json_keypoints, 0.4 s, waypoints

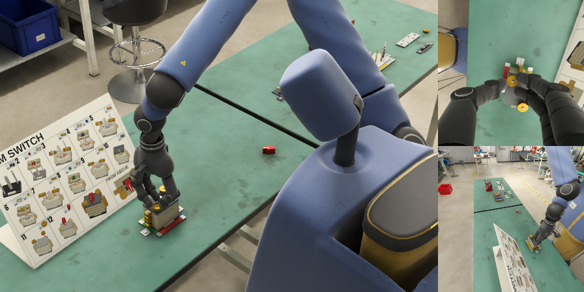R 511 127 113, -1 0 -100, 98 21 -1, 13, tips 0 -19 177, 15 17 178, -15 17 178. Base. Camera -477 835 1236, 57 -54 -62, -69 -73 0
{"arm": {"points": [511.9, 127.5, 232.9, 495.1, 124.1, 113.0, 527.3, 130.9, 112.8], "thumb": [0.0, -18.5, 176.6], "index": [15.2, 17.0, 177.9], "middle": [-15.2, 16.9, 177.9]}, "base": [0.0, 0.0, 0.000]}

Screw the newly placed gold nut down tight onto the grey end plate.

{"arm": {"points": [511.4, 128.1, 222.8, 501.5, 131.0, 102.8, 521.0, 126.7, 102.7], "thumb": [0.0, -13.7, 175.1], "index": [15.2, 14.5, 177.4], "middle": [-15.2, 14.4, 177.4]}, "base": [0.0, 0.0, 0.001]}
